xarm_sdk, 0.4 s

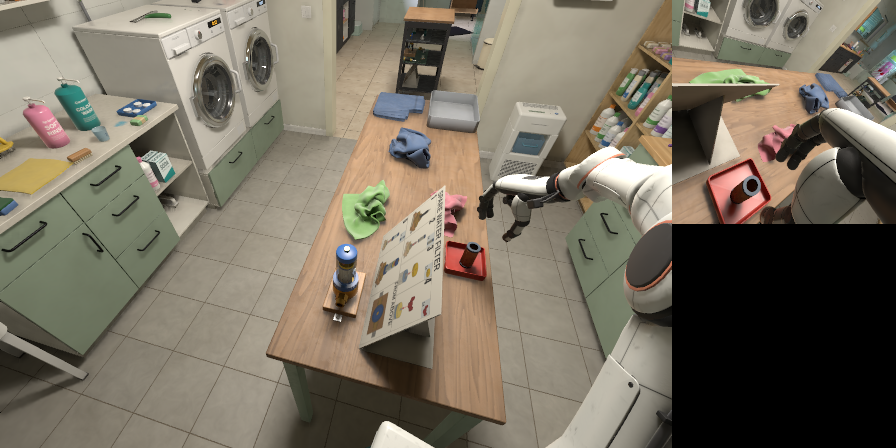R 744 86 219, 2 0 -100, 70 71 1, 66, tips 21 22 177, 34 110 178, 8 110 178, -14 57 94, -31 55 85. Camera 14 195 817, 62 33 -71, 47 -88 0
arm.set_servo_cartesian([744.2, 85.9, 219.0, 179.3, 0.6, 135.2])
arm.set_gripper_position(415)
arm.move_thumb(21.0, 22.5, 176.8)
arm.move_index(33.7, 110.2, 178.3)
arm.move_middle(8.5, 110.2, 177.7)
arm.move_ring(-13.9, 57.1, 93.9)
arm.move_little(-30.7, 55.1, 84.5)

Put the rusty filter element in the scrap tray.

arm.set_servo_cartesian([731.5, 69.4, 251.4, 179.8, 0.2, 135.3])
arm.move_thumb(20.9, 22.0, 176.8)
arm.move_index(33.7, 109.5, 178.3)
arm.move_ring(-14.0, 57.3, 94.1)
arm.move_little(-30.0, 55.9, 84.0)
